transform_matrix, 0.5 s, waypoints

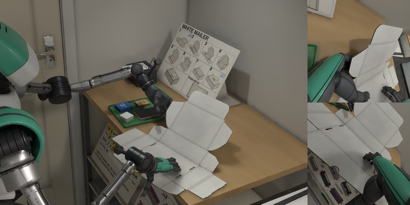R 542 -219 809, 12 5 -99, 87 47 13, 96, tips 15 -29 113, 21 127 110, 4 132 110, -13 126 109, -28 117 93. L 689 39 917, -25 -91 -32, -83 4 55, 69, tips 15 -5 124, 21 -89 125, 4 -89 125, -13 -89 121, -28 -91 109. Base. Camera -13 -1390 1834, 36 80 -48, 92 -40 2
right matrix: -0.478 0.871 0.117 0.542 0.879 0.475 0.053 -0.219 -0.009 0.128 -0.992 0.809; gripper: 0.096; thumb: 0.015 -0.029 0.113; index: 0.021 0.127 0.110; middle: 0.004 0.132 0.110; ring: -0.013 0.126 0.109; little: -0.028 0.117 0.093
left matrix: 0.490 -0.834 -0.254 0.689 -0.407 0.039 -0.913 0.039 0.771 0.550 -0.321 0.917; gripper: 0.069; thumb: 0.015 -0.005 0.124; index: 0.021 -0.089 0.125; middle: 0.004 -0.089 0.125; ring: -0.013 -0.089 0.121; little: -0.028 -0.091 0.109
base: 0.000 0.000 0.000

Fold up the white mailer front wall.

right matrix: -0.480 0.876 0.052 0.538 0.877 0.479 0.031 -0.220 0.002 0.060 -0.998 0.795; index: 0.020 0.115 0.117; middle: 0.004 0.104 0.121; ring: -0.013 0.123 0.112; little: -0.028 0.119 0.090
left matrix: 0.297 -0.924 -0.239 0.628 -0.472 0.076 -0.878 0.004 0.830 0.374 -0.414 0.905; gripper: 0.067; index: 0.021 -0.086 0.126; little: -0.027 -0.091 0.109
